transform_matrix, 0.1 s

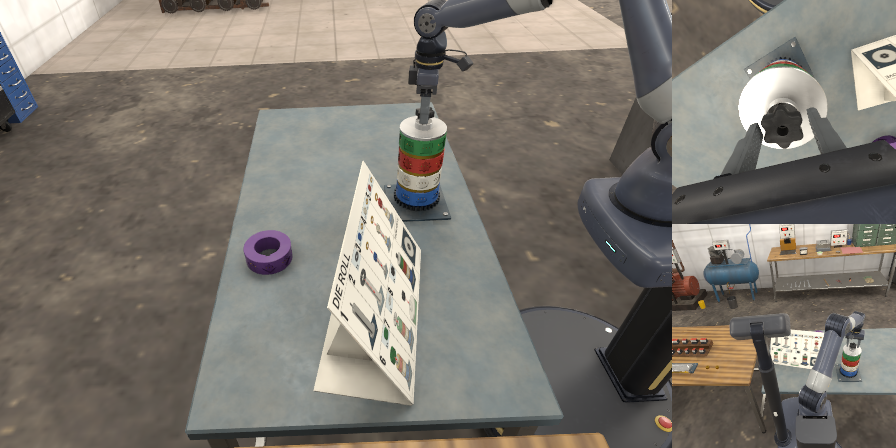R 504 -289 287, 0 0 -100, 23 97 0, 56. Base. Camera 742 735 815, 0 -76 -65, -100 3 -4
matrix: -0.974 0.228 -0.005 0.504 0.228 0.974 0.004 -0.289 0.006 0.003 -1.000 0.287; gripper: 0.056
base: 0.000 0.000 0.000

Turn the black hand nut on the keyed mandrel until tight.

matrix: -0.984 -0.179 -0.001 0.504 -0.179 0.984 0.009 -0.290 -0.001 0.009 -1.000 0.289
